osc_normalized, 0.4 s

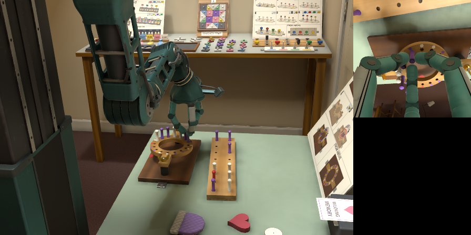R 143 397 97, 0 0 -100, -57 -82 0, 11, tips 0 -14 151, 12 7 152, -12 7 151. Base. Camera 336 -643 595, -19 90 -40, 98 19 -5

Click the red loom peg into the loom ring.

[0.203, -0.316, 0.040, 0.003, -0.002, -0.065, 0.73, 0.000, -0.010, 0.002, 0.000, 0.000, 0.000, -0.009, 0.003, 0.004, 0.000, 0.000, 0.000]
